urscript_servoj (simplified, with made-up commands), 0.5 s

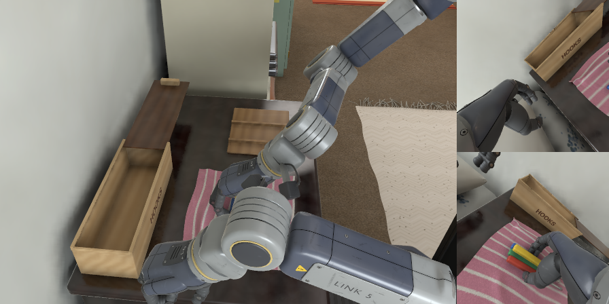R joints -12 45 -65 76 4 -87 76, 474 126 18, 0 0 -100, 100 -4 0, 38, tips 14 17 124, 24 71 126, 6 71 125, -10 43 56, -22 42 51. L joints 67 50 -69 90 49 -69 -3, 544 337 81, -1 0 -100, -98 20 1, 34, tips 15 -22 124, 24 -71 125, 6 -71 125, -10 -41 66, -21 -39 60. Torso joints 522. Base. Camera 443 651 626, 7 -76 -64, -100 -10 0
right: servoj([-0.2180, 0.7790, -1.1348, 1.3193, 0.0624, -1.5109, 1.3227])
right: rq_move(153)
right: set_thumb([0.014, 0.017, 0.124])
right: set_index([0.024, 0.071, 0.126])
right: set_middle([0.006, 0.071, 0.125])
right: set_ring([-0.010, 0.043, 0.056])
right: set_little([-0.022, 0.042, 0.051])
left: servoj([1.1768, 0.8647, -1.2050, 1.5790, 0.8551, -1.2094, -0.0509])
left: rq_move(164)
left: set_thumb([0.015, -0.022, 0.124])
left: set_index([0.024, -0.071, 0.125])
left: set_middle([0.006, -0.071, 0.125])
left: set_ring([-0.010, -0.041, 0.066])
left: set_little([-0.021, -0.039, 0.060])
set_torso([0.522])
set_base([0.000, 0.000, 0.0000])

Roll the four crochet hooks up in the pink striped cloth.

right: servoj([-0.2179, 0.7826, -1.1307, 1.3040, 0.0652, -1.4961, 1.3161])
right: rq_move(193)
right: set_thumb([0.016, 0.031, 0.122])
right: set_index([0.023, 0.064, 0.124])
right: set_middle([0.006, 0.064, 0.123])
left: rq_move(165)
left: set_thumb([0.015, -0.023, 0.124])
